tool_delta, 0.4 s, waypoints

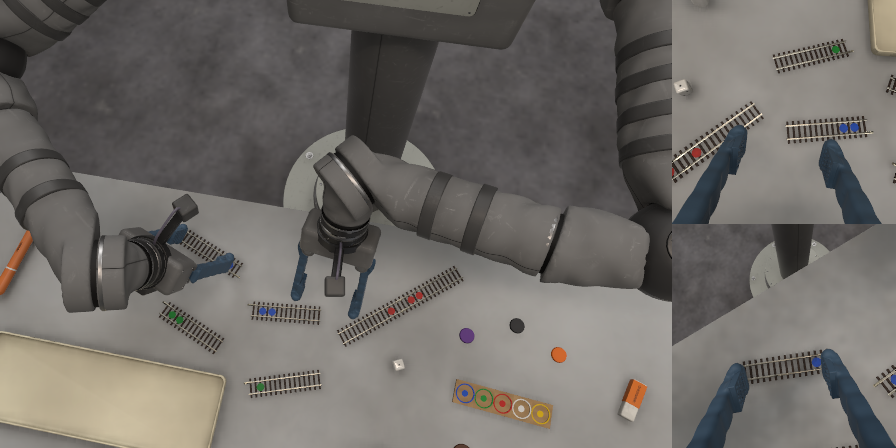R -209 782 188, 20 92 33, 85 0 -52, 76. L -7 773 110, -13 89 -43, -95 0 30, 76. Camera 838, 1 96 28, 100 -1 0

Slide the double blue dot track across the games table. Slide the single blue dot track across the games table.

R500500500500500500500 L525561522511488475500
